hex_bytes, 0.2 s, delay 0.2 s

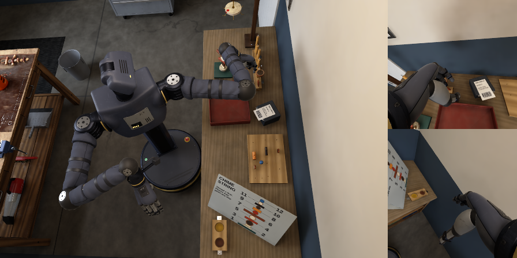R -302 1161 173, 0 100 0, 43 0 -90, 96, tips 15 -12 123, 21 106 124, 4 106 125, -13 107 122, -28 104 102. L 169 1321 884, 19 91 -38, -90 0 -44, 20, tips 15 -23 124, 16 -72 126, 7 -43 74, -10 -40 66, -22 -39 60. Camera 2424, -11 92 38, 99 12 0

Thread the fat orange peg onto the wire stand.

800800800800800800000800800800800800800800800800800800800800800800A147609007D77FF86CCBC800800800800800800800800800800800800800800800
